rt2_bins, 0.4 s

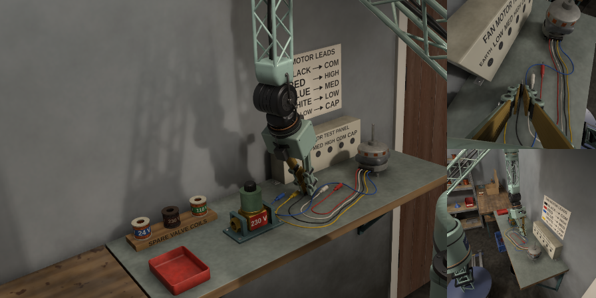R 632 -53 27, 11 -38 -92, -96 -28 0, 11. Base. Camera -372 822 697, 80 -48 -37, -54 -83 -10

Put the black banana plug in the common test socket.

0 129 125 144 125 127 147 255 128 128 128
